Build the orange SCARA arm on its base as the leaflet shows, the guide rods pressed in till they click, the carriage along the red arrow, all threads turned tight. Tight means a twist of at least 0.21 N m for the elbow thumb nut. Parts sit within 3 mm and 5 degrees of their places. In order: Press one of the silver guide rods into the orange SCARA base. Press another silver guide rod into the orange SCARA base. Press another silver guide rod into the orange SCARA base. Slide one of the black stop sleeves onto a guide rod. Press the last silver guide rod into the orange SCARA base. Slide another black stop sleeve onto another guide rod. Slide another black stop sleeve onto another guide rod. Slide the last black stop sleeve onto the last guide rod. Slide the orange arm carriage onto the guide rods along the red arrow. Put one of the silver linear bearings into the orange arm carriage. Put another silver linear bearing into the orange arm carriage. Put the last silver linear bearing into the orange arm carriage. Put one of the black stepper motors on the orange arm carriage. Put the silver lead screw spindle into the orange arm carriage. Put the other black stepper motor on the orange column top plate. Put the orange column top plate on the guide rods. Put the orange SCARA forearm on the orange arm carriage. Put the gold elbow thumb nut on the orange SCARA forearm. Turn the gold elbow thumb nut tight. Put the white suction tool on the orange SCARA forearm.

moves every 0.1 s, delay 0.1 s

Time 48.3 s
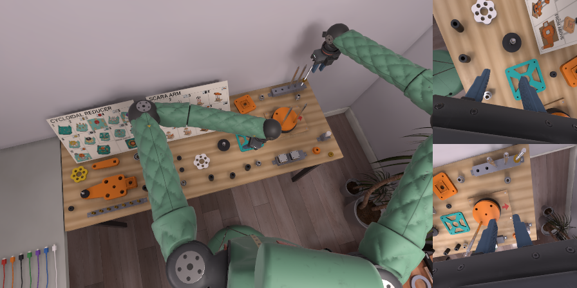C570 R616753445500600499596500526028e667667332 L528786354460591508520500598052e429702351

R482522540e444537535 L468516475500482507500e493497497
R484522535e446539530 L467518474500482507500e493493497
R489521527501500500500e451537525 L467518474500482507500e491498496
R493522519 L467520472499482507500e485512493
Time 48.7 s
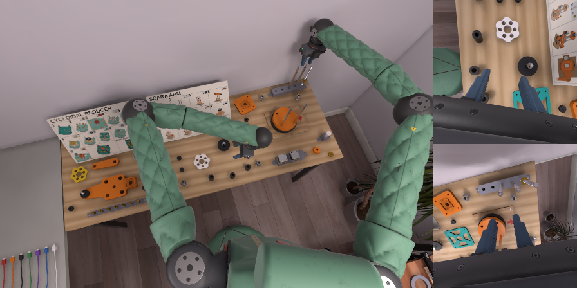C570 R609762459500600500597500526028e650679342 L516793346451587499497500600052e425700350

R497519510 L467521472499483507500e482518491
R498515504 L466522471498482507500
R501508500 L465524471498482507500
L466527470498483506500
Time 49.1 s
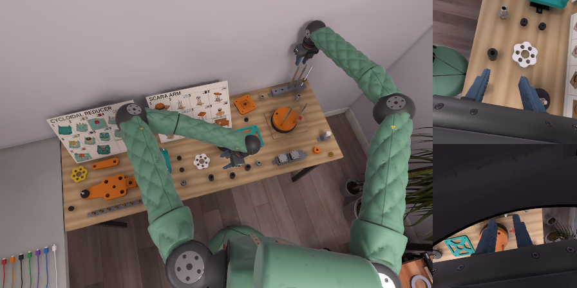C570 R607770464500600500597500526028e645684344 L502802334445582483471500596052e416707345

R501498499 L467531472498485505500
L472531476498487504500
L482525484498492503500
L491518491499496502500
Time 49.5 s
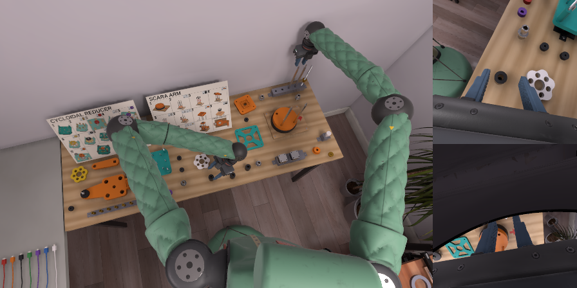C570 R607770464500600500597500526028e645684344 L489815323445577469452500588052e407716338

L498509497
L501502499
hold
hold
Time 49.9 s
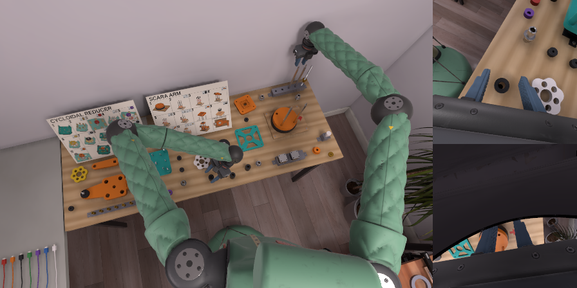C570 R607770464500600500597500526028e645684344 L488819322444577468450500587052e407718338

hold
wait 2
L502499499
hold
hold
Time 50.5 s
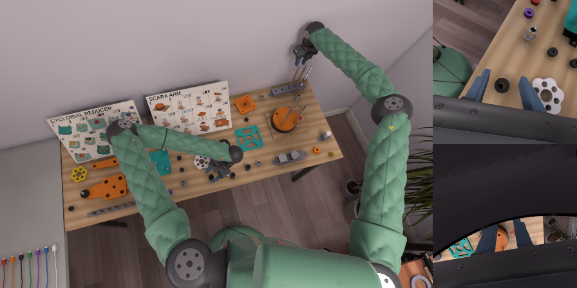C570 R607770464500600500597500526028e645684344 L488819322444577468450500587052e407718338

L501498499
hold
R501502498
R502509497
R503518497
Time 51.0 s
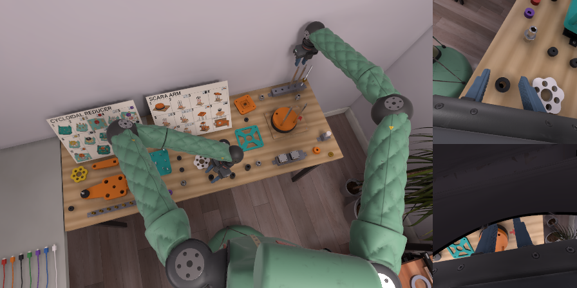C570 R607771464500600500597500526028e645686344 L488819322444577468450500587052e407718338

R503524498
R502527498
R501526498e479527507
R501524498
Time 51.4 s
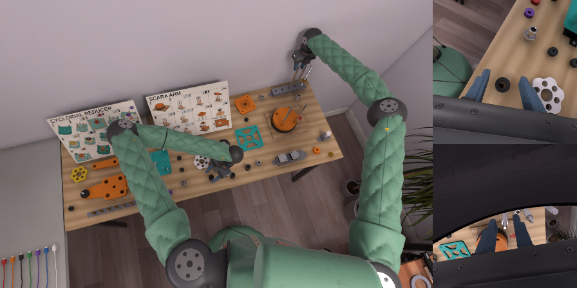C570 R608782464500600500597500526028e644692345 L488819322444577468450500587052e407718338

R501518498
R501513498
R501510498
R501506498
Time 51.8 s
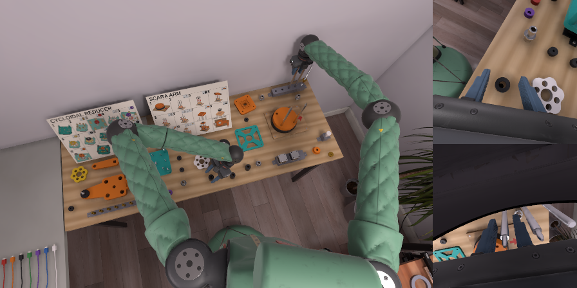C570 R608790464500600500597500526028e642696346 L488819322444577468450500587052e407718338

R501502498
hold
R500498498500500500472
hold
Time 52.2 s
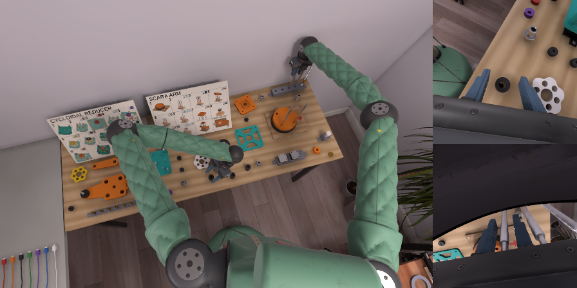C570 R608791464500600500597500526028e642697346 L488819322444577468450500587052e407718338

hold
hold
hold
hold
R501490498
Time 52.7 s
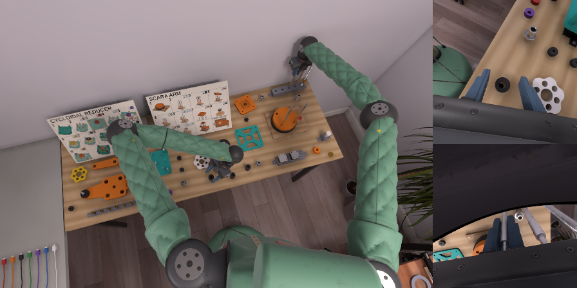C570 R608791464500600500597500526012e642697346 L488819322444577468450500587052e407718338

R501480498
R502469499e488495503
R501461498e489490504 Le504499503
R501454497e490488504
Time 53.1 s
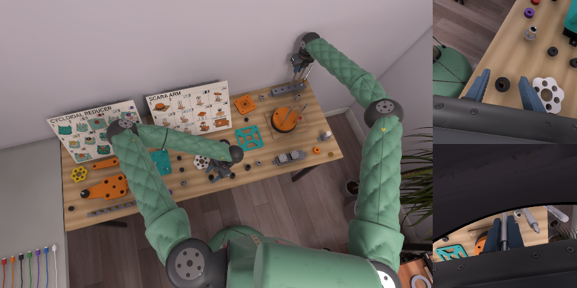C570 R608781464500600500597500526012e644690345 L488819322444577468450500587052e408718338

R499451494e494485501
R491461480e506483496
R483476464e516483492
R479488454e519484490
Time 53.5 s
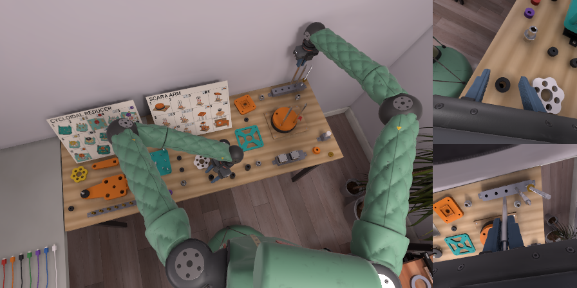C570 R603766454501600501597499526012e652678341 L488819322444577468450500587052e408717338

R478493452e516487491
R477497452e513491492
R476499452e510494494
R476501452e508495495
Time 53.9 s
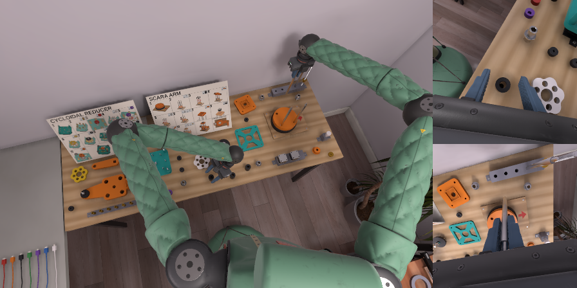C570 R595765436501600501597499526012e662669335 L488819322444577468450500587052e408717338

R476503453e506497496
R479507456e504501498
R481510461e501503500
R488511474e498508503
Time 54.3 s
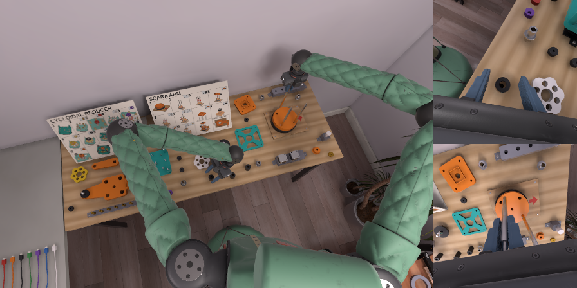C570 R586768419501600501597499526012e667666332 L488819322444577468450500587052e408717338

R494512486e495510505
R499507495
R500501498
R500498498
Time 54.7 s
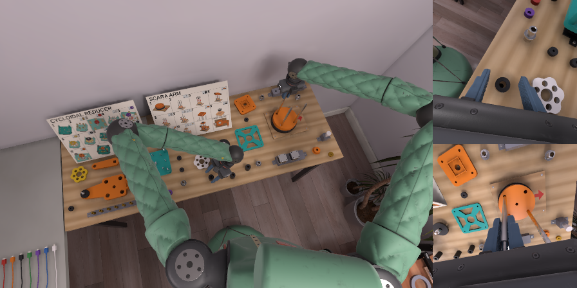C570 R584772415501600500597500526012e667666332 L488819323444577468450500587052e408717339

hold
hold
hold
R502498499
R503498499
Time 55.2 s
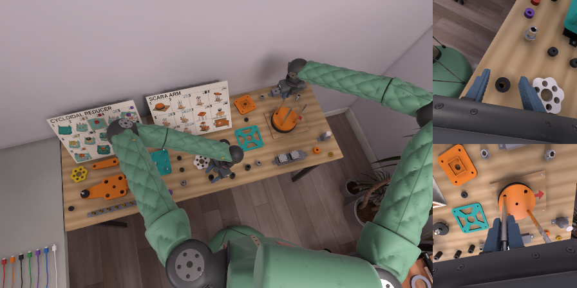C570 R584772415501600500597500526012e667666332 L488819322444577468450500587052e408717338

hold
hold
hold
R500499499
R499501499
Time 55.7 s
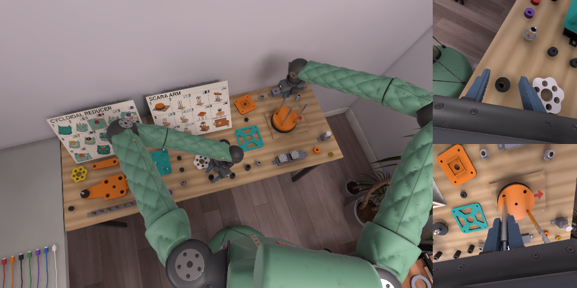C570 R585772415500600500597500526012e667667332 L488819322444577468450500587052e408717338

R499503499
R500504499
R500504499
R500503498
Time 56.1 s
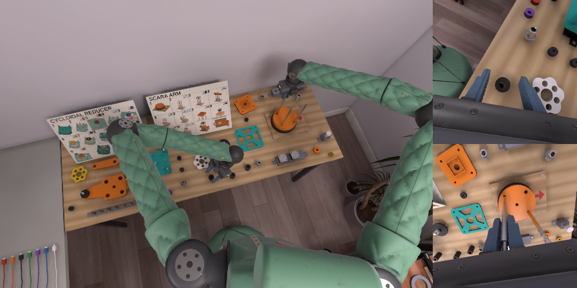C570 R584774415501600500597500526012e667668332 L488819322444577468450500587052e408717338

R500504498
R501504499
R501504499
R501503499
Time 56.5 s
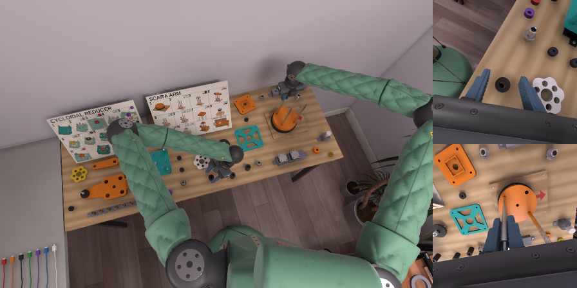C570 R584776415501600500597500526012e667669333 L488819322444577468450500587052e408717338

R500503499
R500503499
R500504498
R501504498
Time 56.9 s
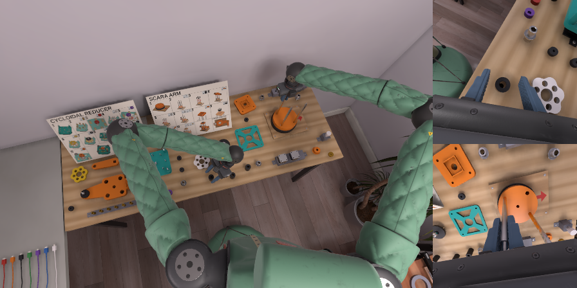C570 R584779415501600500597499526012e666671333 L488819322444577468450500587052e408717338

R501504499e492508506
R501504499
R500503498
R500504498
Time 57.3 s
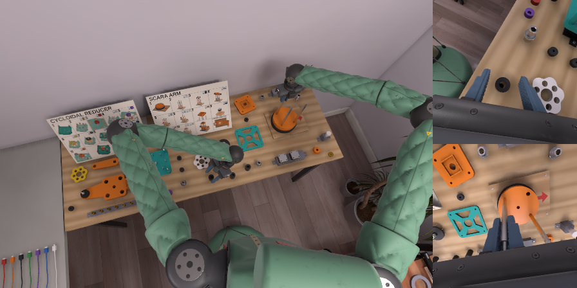C570 R584781415500600500597500526012e666672333 L488819322444577468450500587052e408717338

R501504499
R501504499
R501506498
R501508498
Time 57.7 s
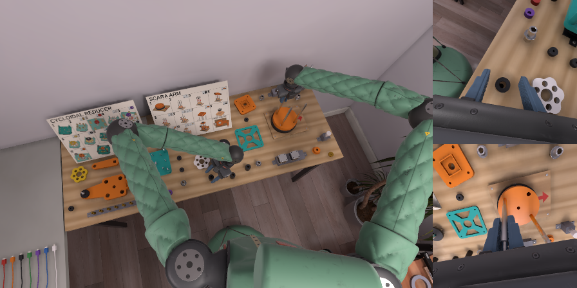C570 R584782415500600500597500526012e665672334 L488819322444577468450500587052e408717339

hold
R500506498
R500503498
R500501498
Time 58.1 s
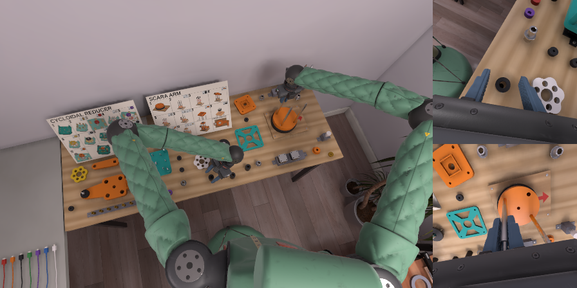C570 R584782415500600500597500526012e666673334 L488819322444577468450500587052e408717339

R500500498
hold
hold
R500498498
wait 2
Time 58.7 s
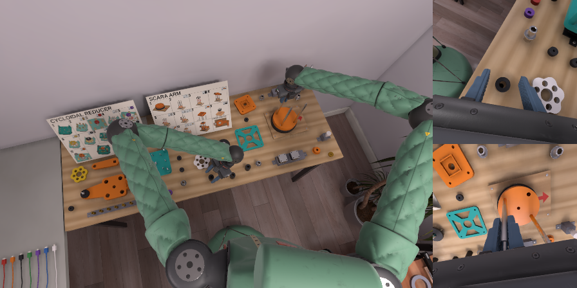C570 R584782415500600500597500526012e666673334 L488819322444577468450500587052e408717339

hold
L500499499
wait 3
R500498498500500500516 L500507499
L500515499500499500500
L500520499
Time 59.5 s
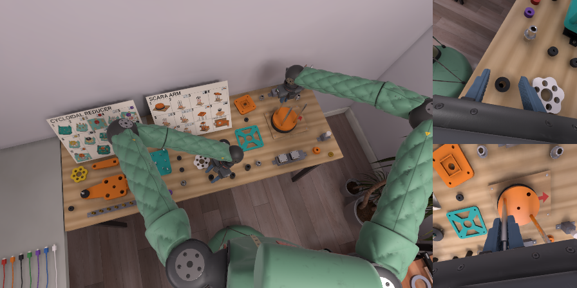C570 R584782415500600500597500526012e666673334 L488821323444577468450500587052e408719338

L500519499
L501515499
R501498499 L501510498501500500460
R501491499 L501505499501500500460
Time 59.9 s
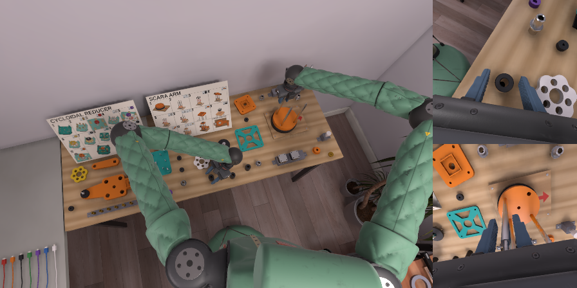C570 R584782415500600500597500526028e666673333 L488829322445577467450500586052e410723338

R501482499 L500501499500500500460
R501469499 L500499499500500500460
R501461499e498487498 L500499499500500500490
R502455500e497483498 L501499499500500500490
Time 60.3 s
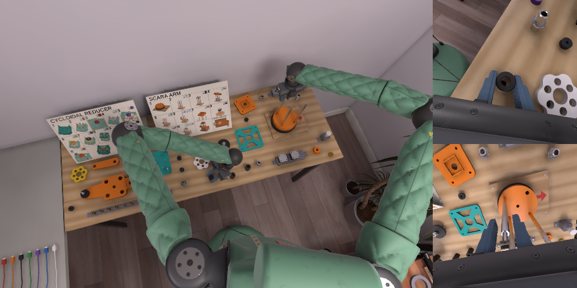C570 R584773415500600500597500526028e668667331 L488830322445577467450500586029e410724338

R504456504e497486498 L500499499500500500490
R513466519e494498503
R523483533e490510508
R529493542e487517512 L501499500
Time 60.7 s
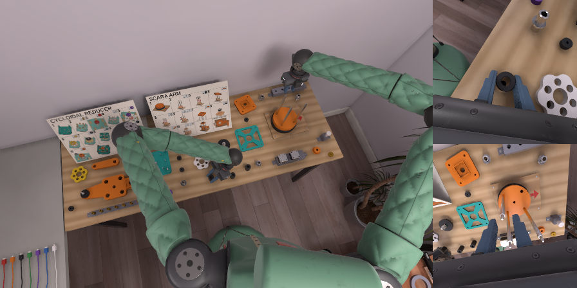C570 R588758421500600500597500526028e668663330 L488830322445577467450500586029e410724338

R530497544e484520514
R531500543e481523516
R530502542e478524516
R530503542e474527518
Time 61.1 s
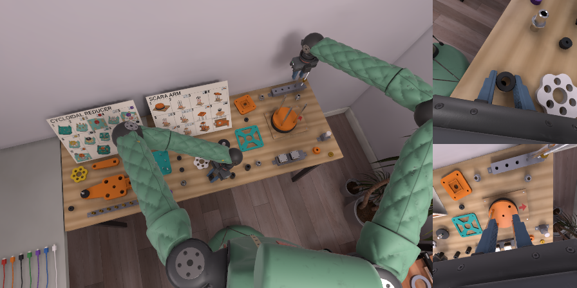C570 R600758440500600499597500526028e663669334 L488830323444576467450500586029e410724339

R529505541e469529520
R529509541
R527512538
R522516529
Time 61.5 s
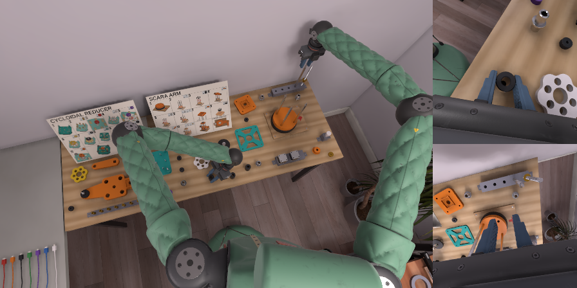C570 R612761458500600499597501526028e653679341 L488830322445577467450500586029e410724338

R517518522
R510518512
R504516504
R502509500
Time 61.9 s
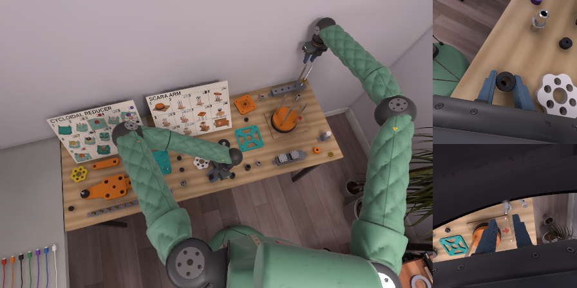C570 R618769466500600499597501526028e647687344 L488830323445577467450500586029e410724339

R502502499
R501498498501499500500
hold
hold
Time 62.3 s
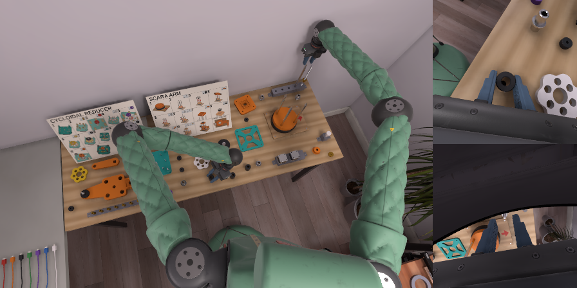C570 R618771466500600500596500527028e647688344 L488830322445577467450500586029e410724338

R500505499e477515509
R500513499
R500520499
R500525498
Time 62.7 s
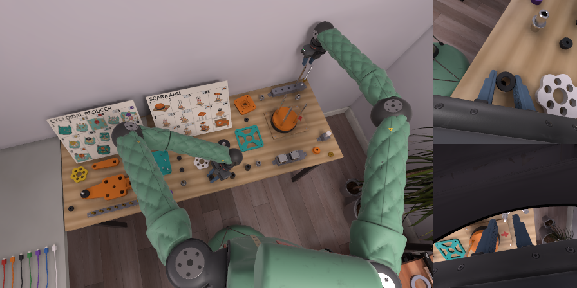C570 R618775467500600500596500527028e646690344 L488830322445577467450500586029e410724338

R500527497
R501525498
R501521497
R500515497
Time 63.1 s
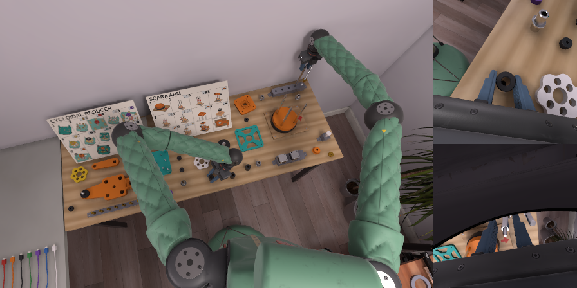C570 R618786467500600500596500527028e644697345 L488830322445577467450500586029e410724339

R501511497e475519508
R501508498e475519507
R501502499e477517506
hold
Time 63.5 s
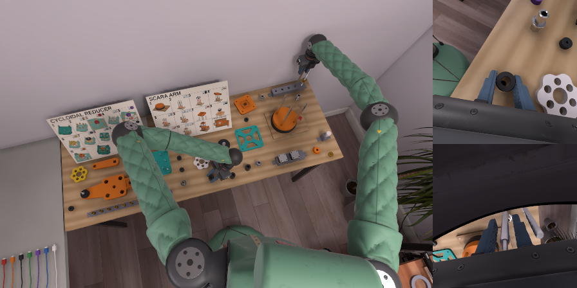C570 R618791467500600500596500527028e643699345 L488830322445577467450500586029e410724338

R500498498
R500499497500500499472
hold
R501497498
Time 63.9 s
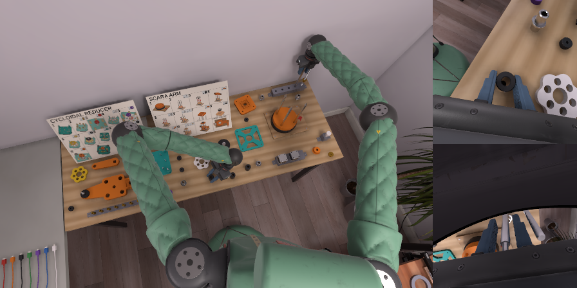C570 R618792466501600500596500527013e642699345 L488830322445577467450500586029e410724338

hold
hold
hold
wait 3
R501497498
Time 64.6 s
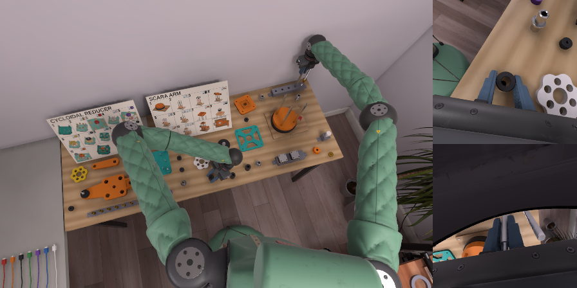C570 R618791467500600500596500527012e642699345 L488830322445577467450500586029e410724338

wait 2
R501488498
R501478498
R501468498
R500463496
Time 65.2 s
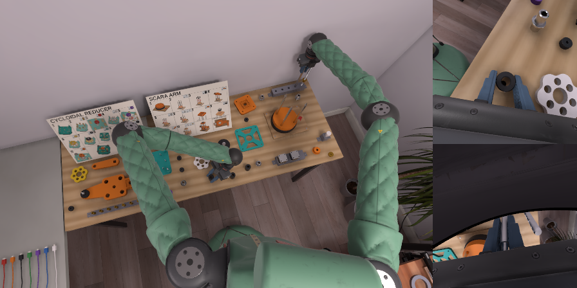C570 R618786467500600500596500527012e644695345 L488830323445577467450500586029e410724338

R498456491e498485500
R494457482e506479497
R490468468e518477491
R486481456e524480488
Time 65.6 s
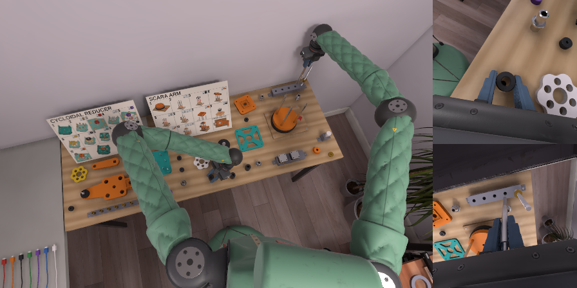C570 R616770462501600501596499527012e655681340 L488830322445577467450500586029e410723338

R484490450e526485485
R483493449499501501500e523489486
R483496448e520489487
R483499448e518493488
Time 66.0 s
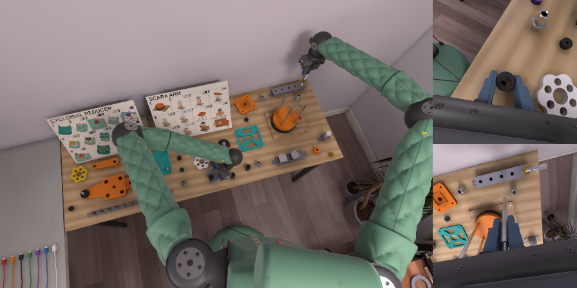C570 R610766441501600501597499526012e669671332 L488830322445577467450500586029e410724338

R484502452e513495491
R486506457
R490509470
R495512483
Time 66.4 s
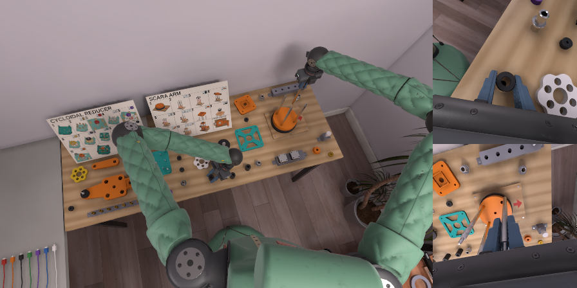C570 R604768423500600500597499526012e676668327 L488830322445577467450500586029e410724338

R497508493
hold
hold
R500497498
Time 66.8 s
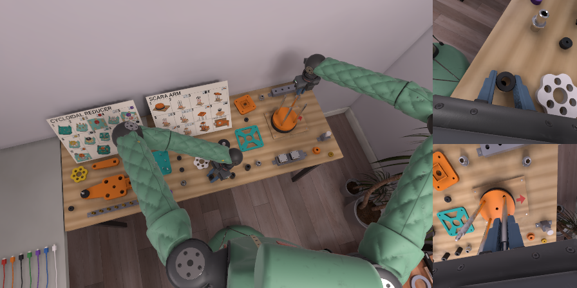C570 R603772421500600500597500526012e676669327 L488830323444576467450500586029e410724339

hold
hold
hold
R499499499
hold
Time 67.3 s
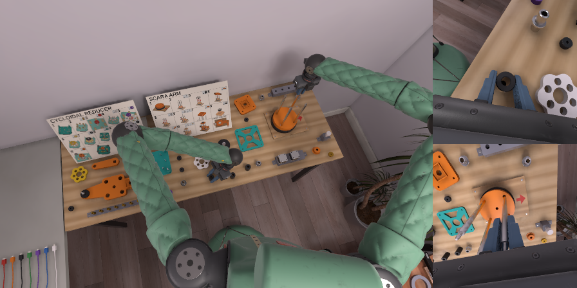C570 R603771420500600500597500526012e676669327 L488830322445577467450500586029e410724338

hold
hold
R500499498
R499501498
R499503498
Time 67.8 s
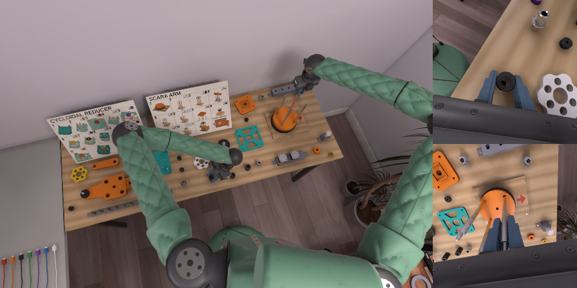C570 R602772420500600500597500526012e676670327 L488830322445577467450500586029e410724338

R499503499
R500503499
R500503499
R500503499
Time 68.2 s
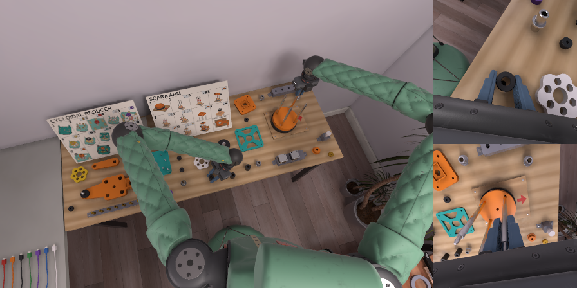C570 R602774420500600500597500526012e676671327 L488830322445577467450500586029e410724339

R500503499
R500503499
R500503498
R500503498e491506507
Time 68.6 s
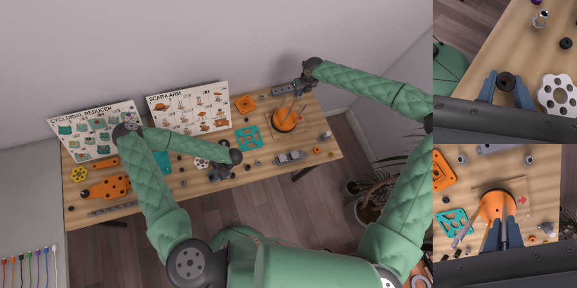C570 R602776420500600500597500526012e676672328 L488830322445577467450500586029e410724339

R500504499
R499503499
R500503499
R500503498
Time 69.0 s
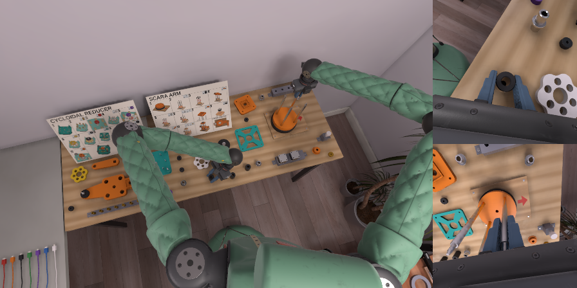C570 R602779420501600500597499526012e674672328 L488830322445577467450500586029e410724339

R501504498
R500504499
R500503499
R500503499
